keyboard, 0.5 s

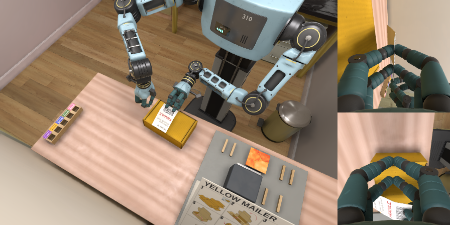R -102 771 473, -2 100 -2, 56 3 83, 0, tips 19 -7 131, 19 6 131, -19 5 130, -19 -8 130. L 10 768 436, -54 23 -81, -13 -97 -19, 0, tips 19 6 128, 19 -4 128, -19 -5 128, -19 5 129. Base. Camera 911, 0 88 48, 100 0 0

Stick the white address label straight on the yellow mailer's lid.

R> d45 f17 s64 q1 L> d7 f22 w11 thumb 0 0 1 middle 0 1 -1 ring 0 -1 -1
